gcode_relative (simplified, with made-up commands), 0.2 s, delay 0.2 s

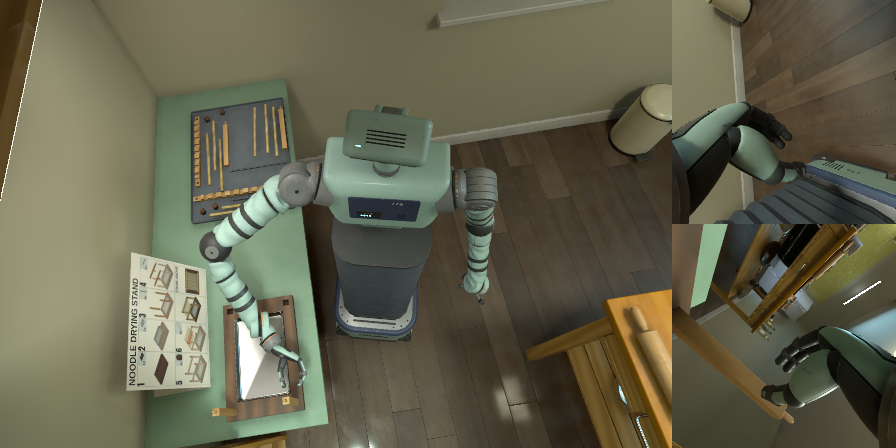R 523 -236 966, 99 15 -3, -15 99 -1, 29, tips 13 18 105, 18 60 105, 3 60 105. L 40 354 555, 5 -40 -92, 79 -55 28, 30, tips 13 -18 104, 17 -61 105, 3 -60 105. Base. Camera 590 -9 2300, -40 -10 -91, -10 99 -6

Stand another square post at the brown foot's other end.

T1 G91 G1 X1.2 Y0.9 Z-0.5 A-0.1 B0.2 C0.0 S28.9
T2 G91 G1 X0.7 Y0.6 Z-0.4 A-0.1 B0.1 C0.0 S29.7
M100 (base) -26.8 -8.4 -2.2
